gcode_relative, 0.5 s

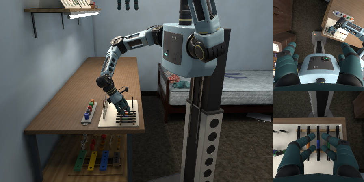R 313 -156 50, -51 16 -85, 30 95 0, 14, tips 19 -15 131, 19 15 131, -19 15 131, -19 -15 131. L 348 17 620, 0 0 -100, 0 -100 0, 112, tips 19 66 131, 19 -66 131, -19 -66 131, -19 66 131. Base. Camera 635 983 614, -30 -89 -35, -95 32 0

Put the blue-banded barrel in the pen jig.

T1 G91 G1 X1.3 Y-1.0 Z-17.3 A0.0 B0.1 C-0.5 S14.1
